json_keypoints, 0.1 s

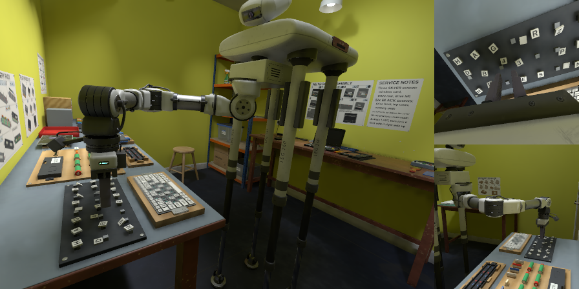R 749 114 43, -1 -1 -100, -10 -99 1, 21. Base. Camera 803 602 284, -59 -78 -21, -81 59 8
{"arm": {"points": [750.3, 115.2, 162.9, 751.2, 134.8, 42.8, 747.0, 93.8, 43.1]}, "base": [0.0, 0.0, 0.000]}

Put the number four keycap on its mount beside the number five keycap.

{"arm": {"points": [776.2, 112.0, 150.9, 777.9, 132.2, 30.9, 772.9, 91.9, 31.0]}, "base": [-0.1, -0.1, 0.000]}
